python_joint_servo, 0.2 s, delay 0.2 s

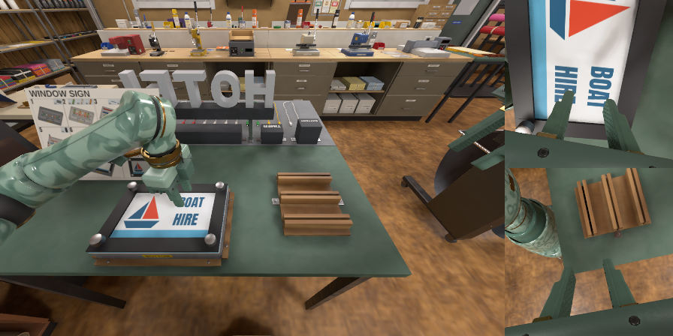R joints 124 81 -83 104 -101 130 -102, 400 -365 275, 1 44 -90, 100 0 1, 35. L joints 81 40 -61 119 140 -145 -147, 439 176 107, 1 1 -100, 99 -12 1, 38. Torso joints 263. Base. Head 0 44. Camera 180 0 451, 72 0 -70, 0 -100 0
right.servo_j([2.159, 1.409, -1.453, 1.823, -1.771, 2.266, -1.774])
right.gripper.move(0.035)
left.servo_j([1.406, 0.705, -1.061, 2.071, 2.449, -2.523, -2.561])
left.gripper.move(0.038)
torso.move(0.263)
base.move(0.000, 0.000, 0.000)
head.move(0.001, 0.768)

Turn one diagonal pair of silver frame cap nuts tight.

right.servo_j([2.078, 1.337, -1.411, 2.065, -1.684, 2.036, -1.831])
right.gripper.move(0.042)
left.servo_j([1.525, 0.821, -1.206, 2.052, 2.339, -2.287, -1.938])
left.gripper.move(0.042)
